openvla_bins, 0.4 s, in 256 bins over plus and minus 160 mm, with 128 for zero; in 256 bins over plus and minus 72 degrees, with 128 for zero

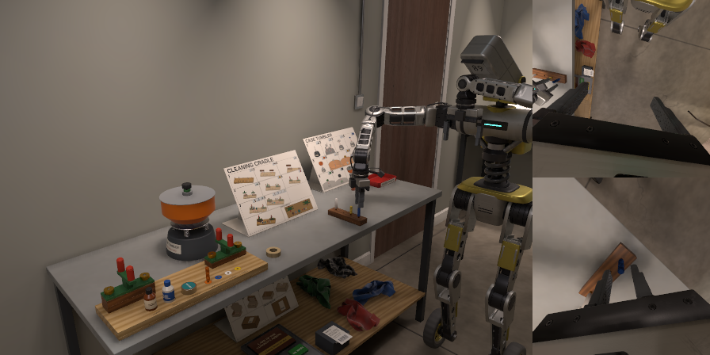R 399 110 1817, 3 95 31, 10 31 -95, 34. L 735 -143 1597, 3 95 31, 66 22 -72, 110. Base. Camera 773, -3 -95 -31

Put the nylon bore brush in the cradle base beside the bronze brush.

128 144 133 128 128 128 78 128 128 128 128 128 128 255 128 128 128
